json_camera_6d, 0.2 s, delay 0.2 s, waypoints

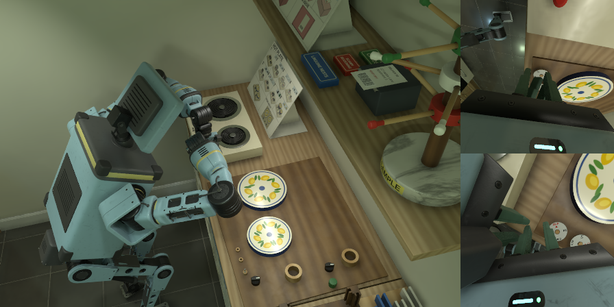R -75 57 1823, 25 46 85, 81 38 -44, 24. L -96 34 1843, 10 90 43, 98 -15 9, 27. Base. Camera 1420, -6 -71 -70
{"right": {"position": [-0.075, 0.057, 1.823], "rotation": [0.528, -0.803, 0.279, 0.813, 0.382, -0.439], "gripper": 0.024}, "left": {"position": [-0.096, 0.034, 1.843], "rotation": [-0.145, -0.410, 0.901, 0.984, -0.154, 0.088], "gripper": 0.027}, "base": [0.000, 0.000, 0.000]}

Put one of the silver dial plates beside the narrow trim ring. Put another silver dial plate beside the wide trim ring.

{"right": {"position": [-0.038, 0.155, 1.765], "rotation": [0.617, -0.743, 0.260, 0.743, 0.440, -0.504], "gripper": 0.064}, "left": {"position": [-0.058, 0.121, 1.816], "rotation": [-0.139, -0.433, 0.891, 0.985, -0.156, 0.078], "gripper": 0.064}, "base": [0.000, 0.000, -0.001]}
